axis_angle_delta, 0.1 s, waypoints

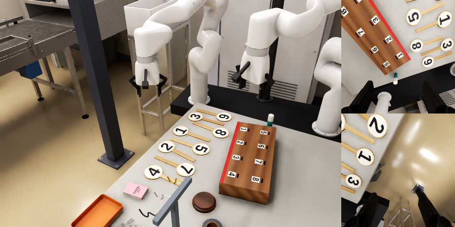R 444 -396 987, 4 1 -100, 45 -89 1, 78. L 389 37 1065, 1 -2 -100, -43 -90 1, 89. Camera 1354 257 1628, -71 -43 -56, -48 87 -6

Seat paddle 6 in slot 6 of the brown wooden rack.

right position: -1.7 2.1 -0.2; rotation: -0.35 0.18 0.92 4.3; gripper: 7.1
left position: -0.1 3.2 2.2; rotation: 0.30 0.95 0.08 0.1
